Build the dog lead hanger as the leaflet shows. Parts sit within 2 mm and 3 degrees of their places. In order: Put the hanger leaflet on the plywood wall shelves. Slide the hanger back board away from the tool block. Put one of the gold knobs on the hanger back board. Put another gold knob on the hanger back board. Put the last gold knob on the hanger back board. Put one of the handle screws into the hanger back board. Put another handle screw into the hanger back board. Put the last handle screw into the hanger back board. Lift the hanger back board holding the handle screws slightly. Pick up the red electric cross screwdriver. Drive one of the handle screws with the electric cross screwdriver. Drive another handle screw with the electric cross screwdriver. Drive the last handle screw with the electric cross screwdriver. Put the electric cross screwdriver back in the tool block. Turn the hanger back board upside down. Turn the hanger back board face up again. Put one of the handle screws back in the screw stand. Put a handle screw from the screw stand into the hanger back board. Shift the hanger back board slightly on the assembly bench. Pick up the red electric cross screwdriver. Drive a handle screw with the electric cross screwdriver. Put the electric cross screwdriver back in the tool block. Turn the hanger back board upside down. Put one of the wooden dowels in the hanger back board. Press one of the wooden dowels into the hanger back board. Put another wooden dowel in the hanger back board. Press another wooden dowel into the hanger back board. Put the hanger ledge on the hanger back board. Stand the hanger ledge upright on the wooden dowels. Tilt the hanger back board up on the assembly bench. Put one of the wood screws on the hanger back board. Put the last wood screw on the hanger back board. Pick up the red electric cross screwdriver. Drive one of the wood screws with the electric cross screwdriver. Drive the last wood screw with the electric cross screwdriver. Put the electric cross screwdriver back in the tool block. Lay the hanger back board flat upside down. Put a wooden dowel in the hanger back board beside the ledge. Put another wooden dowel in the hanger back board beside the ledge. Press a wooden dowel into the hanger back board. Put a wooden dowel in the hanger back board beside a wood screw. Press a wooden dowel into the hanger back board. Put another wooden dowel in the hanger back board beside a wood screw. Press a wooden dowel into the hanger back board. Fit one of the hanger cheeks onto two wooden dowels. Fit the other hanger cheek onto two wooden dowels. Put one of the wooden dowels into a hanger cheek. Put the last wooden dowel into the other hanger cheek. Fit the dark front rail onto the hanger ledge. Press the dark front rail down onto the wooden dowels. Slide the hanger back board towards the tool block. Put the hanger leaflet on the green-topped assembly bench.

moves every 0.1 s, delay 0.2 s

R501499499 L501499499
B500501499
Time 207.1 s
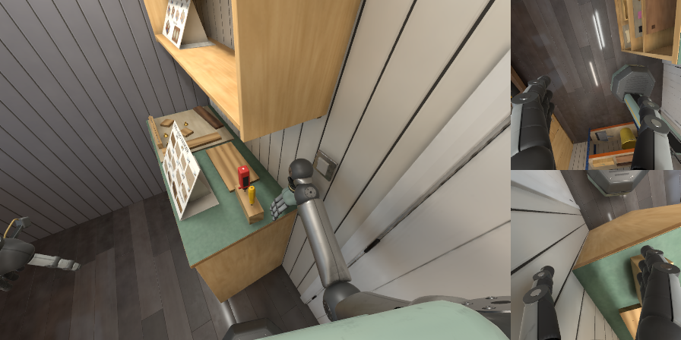C546 R537662349501600500401501485126t500425645i523574647m500574647r477574647e553635266 L357635286499600500599501516126t500576645i523426647m500426647r477426647e362514229 E490546

B500503498
B500507496
B500510494
B500514492
B500517490
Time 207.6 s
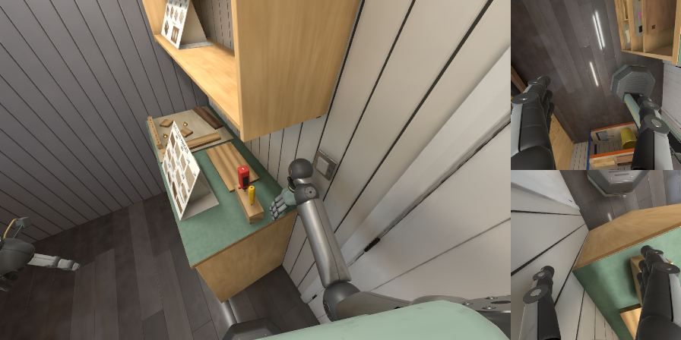C546 R536662349501600500401501485126t500425645i523574647m500574647r477574647e552635266 L356635286499600500599501516126t500576645i523426647m500426647r477426647e361514229 E490546

B500521488
B500524486
B500527485
B500530483
B500532481
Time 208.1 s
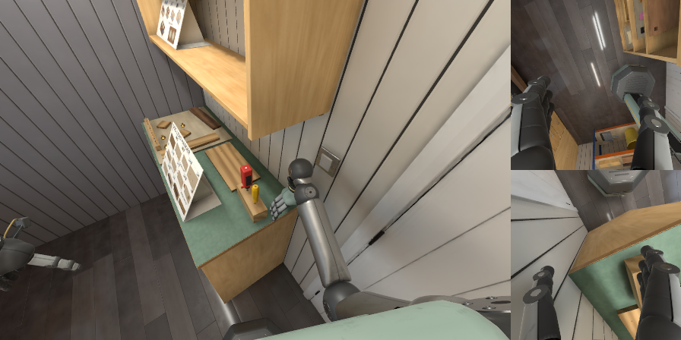C546 R536662349501600500401501485126t500425645i523574647m500574647r477574647e554635266 L356635286499600500599500516126t500576645i523426647m500426647r477426647e363514228 E490546

B500535479
B500538477
B500542476
B500544475
B500548472
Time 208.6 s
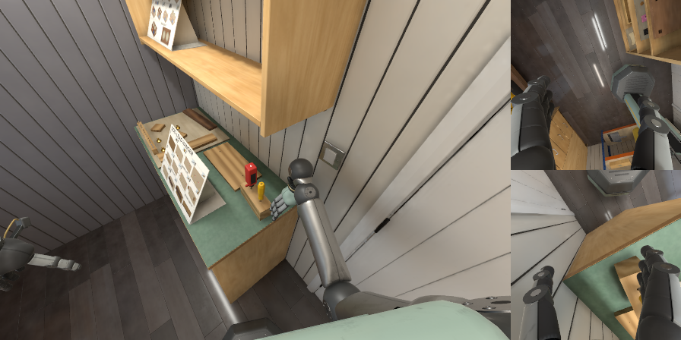C546 R536662349501600500401501485126t500425645i523574647m500574647r477574647e552635266 L356635286499600500599501516126t500576645i523426647m500426647r477426647e361514229 E490546

B500549471
L501499499 B500551470
B501553469
B501556467
B501557466
